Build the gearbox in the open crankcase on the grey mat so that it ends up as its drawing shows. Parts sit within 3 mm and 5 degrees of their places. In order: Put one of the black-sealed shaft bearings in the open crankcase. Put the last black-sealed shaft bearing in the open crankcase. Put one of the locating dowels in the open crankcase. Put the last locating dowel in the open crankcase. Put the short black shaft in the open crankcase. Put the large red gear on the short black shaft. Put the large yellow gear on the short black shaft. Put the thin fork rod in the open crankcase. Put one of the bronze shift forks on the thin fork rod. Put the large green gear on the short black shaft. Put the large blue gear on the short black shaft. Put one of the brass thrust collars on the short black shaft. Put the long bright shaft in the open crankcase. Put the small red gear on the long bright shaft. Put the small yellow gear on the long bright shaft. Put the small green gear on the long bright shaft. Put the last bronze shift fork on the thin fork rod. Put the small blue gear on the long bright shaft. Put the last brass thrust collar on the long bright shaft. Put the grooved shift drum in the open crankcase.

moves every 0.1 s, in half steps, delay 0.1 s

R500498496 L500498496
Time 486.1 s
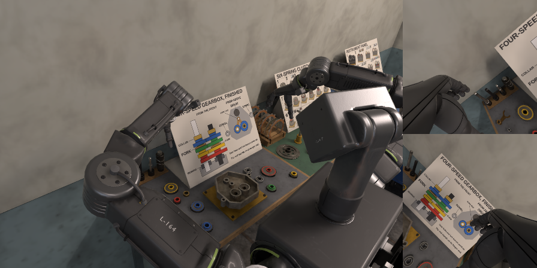C535 R572626472500600500430500571081t513490603i518589604m503589605r489590602l476588586e656591423 L472628430500600500570500429080t513510603i518411604m503410605r489410602l476412586e463592341

Lm500501500
Li498500500m500516499r500509501l500502501
Li497500500m500537488r500536496l502520506
Li496500500m501548468r502554473l505545497
Li497500500m502537463r502545457l506552474
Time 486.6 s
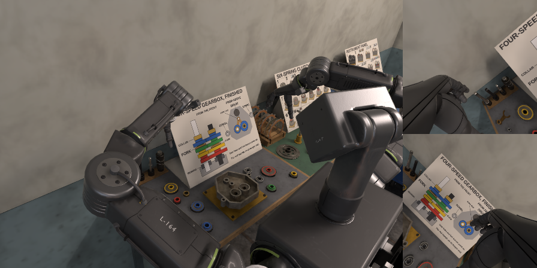C535 R572626472500600500430500571081t513490603i518589604m503589605r489590602l476588586e656591423 L472628430500600500570500429074t513510603i516411604m503437600r489433602l477423590e463592341

Li498500500m502517472r502522461l504534460
Lr501504479l502512467
Lm500501494l500501487
Lm500500496l501500498
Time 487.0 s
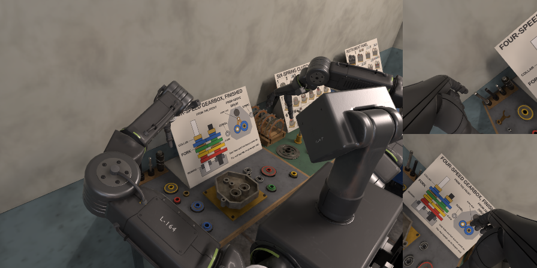C535 R572626472500600500430500571081t513490603i518589604m503589605r489590602l476588586e656591423 L472628430500600500570500429060t513511603i513411604m505463566r492467559l482468553e463592341

Rm500499500 Lr500500498l500500498
Ri498500500m500484499r500491501l500498501 Lr500499497
Ri496500500m500463488r500464495l502480506 Ll500499498
Ri496500500m501452468r502446473l505455497
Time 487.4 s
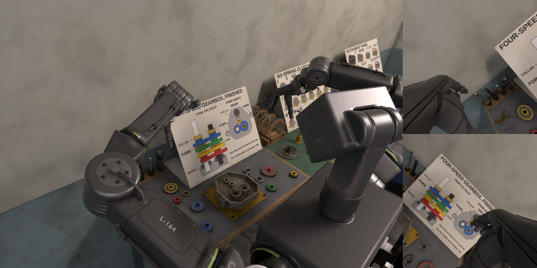C535 R572626472500600500430500571081t513490603i517589604m503581605r489585603l476586587e656591423 L472628430500600500570500429061t513511603i513411604m505463563r492466556l482468551e463592341

Ri497500500m502463463r502455456l506448474
Rm502483472l504466460
Rr501496480l502488467
Rm500499494l500499487
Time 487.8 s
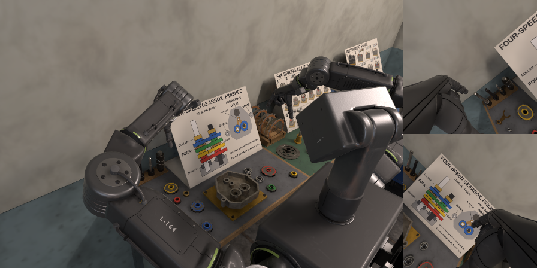C535 R572626472500600500430500571061t513490603i513589604m505537567r491533561l482532559e656591423 L472628430500600500570500429061t513511603i513411604m505463563r492466556l482467550e463592341

Rm500500496r500501496l500500496
R500494496r500501496l500501498 L500494496
R500480496l500501498e498482502 L500482496e500484502
R500462496r500500499e498464502 L500464498e500466502
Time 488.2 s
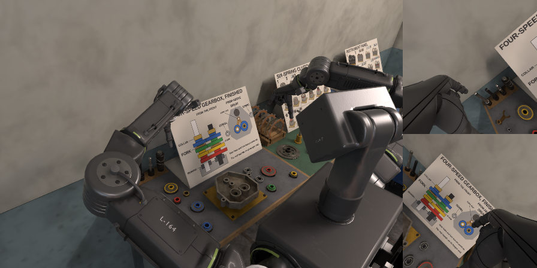C535 R572625472500600499430500571061t513489603i513589604m505537563r492534556l482533551e656591423 L472628430500600500570500429061t513511603i513411604m505463563r492466556l482467550e463592341

R500444496e498450502 L500446498e502450502
R500438496e498448502 L500438496e502446502
R500440498e498448502 L500438496e502446502
R500446498e498448502 L500444496e500448502
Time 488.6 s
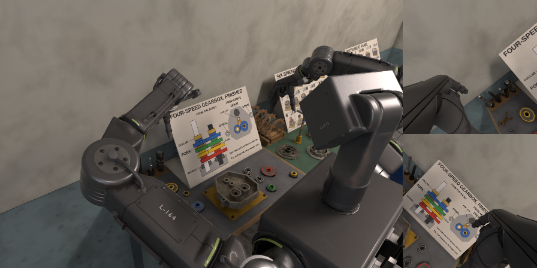C535 R572616472500600500430500571061t513489603i513589604m505537563r492534556l482533550e656584423 L472618430500600500570500429061t513511603i513411604m505463563r492466556l482467550e464584341

R500446498e498448502 L500448496e500450502
R500450496e500450502 L498450496e500452502
R500458496e500452502 L498460496e498454502
L500476496
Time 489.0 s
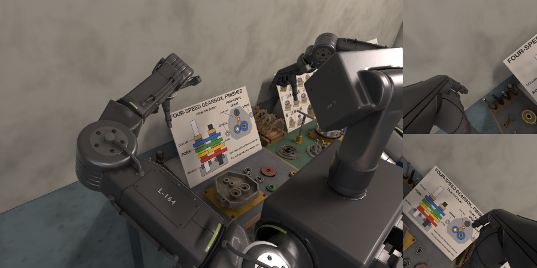C535 R572607472500600499430500571061t513489603i513589604m505537563r492534556l482533550e656575423 L472609430500600500570500429061t513511603i513411604m505463563r492466556l482467550e464575341

hold
hold
hold
hold
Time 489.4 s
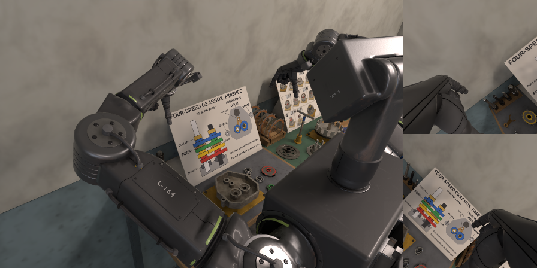C535 R572606472500600499430500571061t513489603i513589604m505537563r492534556l482533550e656571423 L472608430500600500570500429061t513511603i513411604m505463563r492466556l482467550e463572341

hold
hold
B500493498
B499482496
B497470493
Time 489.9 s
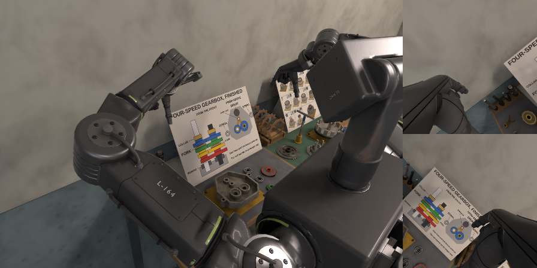C535 R573605473501600500430500572061t513489603i513589604m505537563r492534556l482533550e657571424 L473608431500600500570500428061t513511603i513411604m505463563r492466556l482467550e464572342

L511498507 B496459490
B496451487
B496447487
B496447487
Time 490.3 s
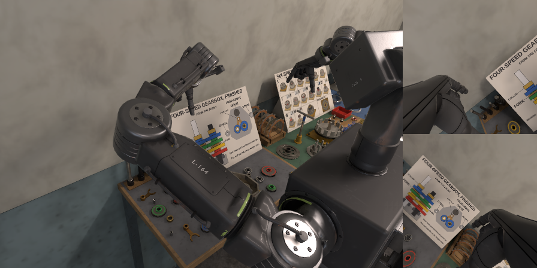C535 R593605485500600500432500574061t513489603i513589604m505537563r492534556l482533550e672571432 L491607446500600500567500426061t513511603i513411604m505463563r492466556l482467550e477572355

B496451488
B496457489
B497466491
B498478494
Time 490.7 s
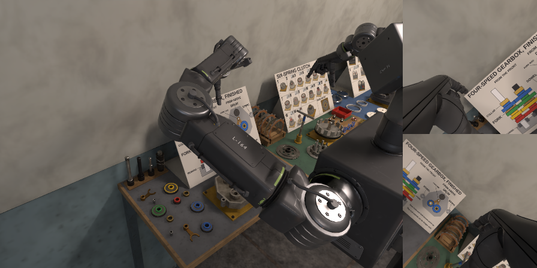C535 R614606497500600499435500576061t513489603i513589604m505537563r492534556l482533550e692571441 L511608462500600499565500424061t513511603i513411604m505463563r492466556l482467550e494572372

B499491498
hold
hold
hold
